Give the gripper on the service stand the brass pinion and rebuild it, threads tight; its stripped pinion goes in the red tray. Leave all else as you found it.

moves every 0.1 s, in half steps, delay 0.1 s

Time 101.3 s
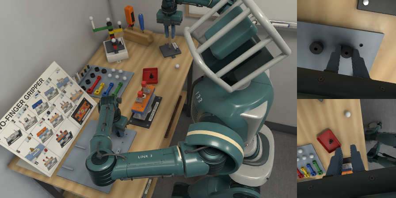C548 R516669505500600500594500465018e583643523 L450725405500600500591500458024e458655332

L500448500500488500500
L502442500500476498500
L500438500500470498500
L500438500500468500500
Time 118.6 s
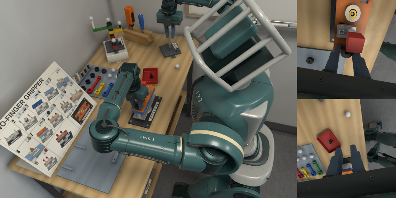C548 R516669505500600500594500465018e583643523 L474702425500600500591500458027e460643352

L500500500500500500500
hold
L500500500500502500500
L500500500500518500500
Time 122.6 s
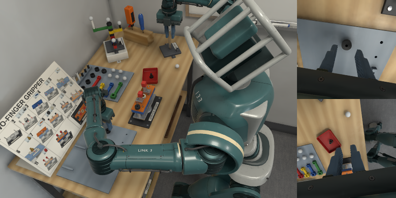C548 R516669505500600500594500465018e583643523 L436718410500600499590499457038e458653339

L500532500
L500524500
L500518500
L500510500
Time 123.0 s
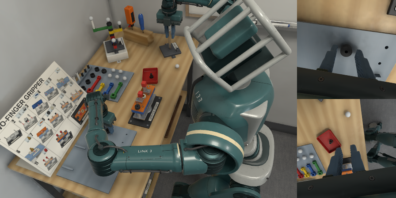C548 R516669505500600500594500465018e583643523 L436724410500600499590499457038e457656340

hold
hold
L500500500500498500482
hold
L500500500500500500500
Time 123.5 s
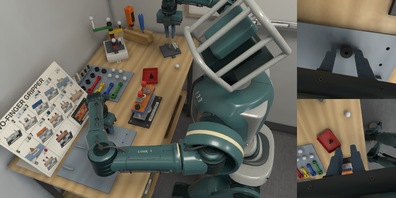C548 R516669505500600500594500465018e583643523 L436725410500600500591499458036e457657340

hold
hold
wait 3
L500480500
L500458500
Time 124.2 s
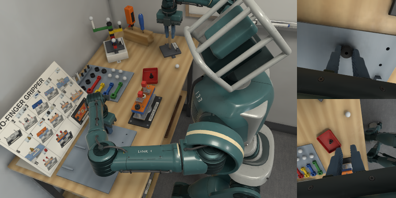C548 R516669505500600500594500465018e583643523 L436725410500600500591499458024e457657340

L500438500500498500500
L500424500500494500500e503456495
L500408500500486500500
L500398502500476500500
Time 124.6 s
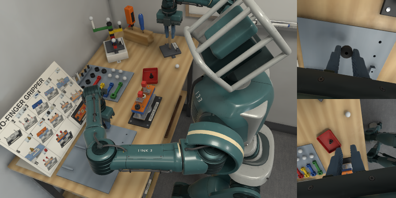C548 R516669505500600500594500465018e583643523 L436713410500600500591500459024e458650339

L503396503500472500500
L510402510500470500500
L536426533500470500500e510456528
L560458559500472500500e510466547
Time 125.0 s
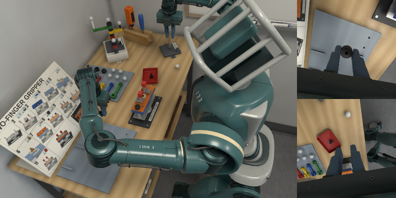C548 R516669504500600500594500465018e583643523 L437690411500600500598500479024e459640340

L573480572500472500500e510478557
L575490574500472500500e513484559
L577496573502472500500e516484564
L578496575502470500500e519488568
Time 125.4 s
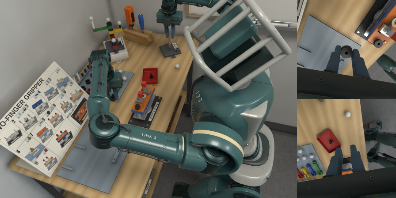C548 R516669505500600500594500465018e583643523 L452684426500600499600500500024e462634352

L578494575500470500500e524492573
L575494574500472500500e530490571
L575494574502472500500e534490571
L573496572502474500500e537492570
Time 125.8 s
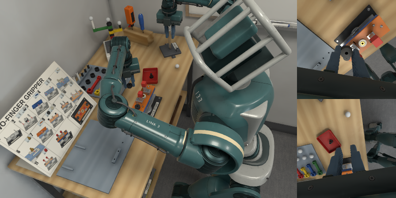C548 R516669505500600500594500465018e583643523 L469683442500600499597500522024e467632368

L567506563502484502500e536498564
L556520553e530510553
L534538534e515518534
L516552515e501524516
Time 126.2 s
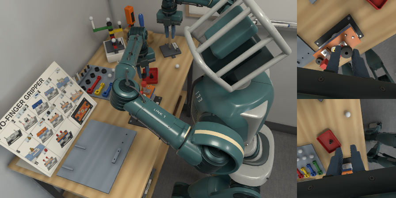C548 R516669505500600500594500465018e583643523 L484684456499600500594501535024e475632382

L503554503e495522505
L500546500
L500534500
L500524500
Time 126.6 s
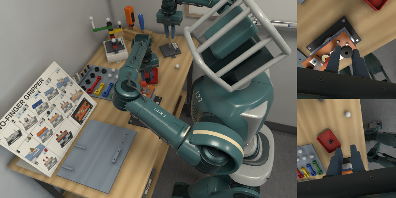C548 R516669505500600500594500465018e583643523 L486695458499600500594500534024e475636384

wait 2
L500500500
hold
L500502500
L500506500
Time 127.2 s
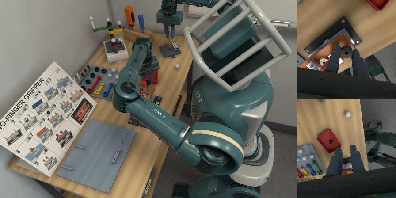C548 R516669505500600500594500465018e583643523 L486698458499600500594500534024e474638384

L500510498
L500510498
L498508500
L500508500
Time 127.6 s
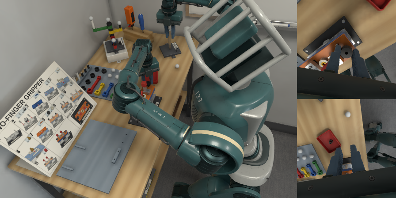C548 R516669505500600500594500465018e583643523 L486700458499600500594500534024e474639384

L500506500
L500504500
L500504500500508500500
L500504500498546500500
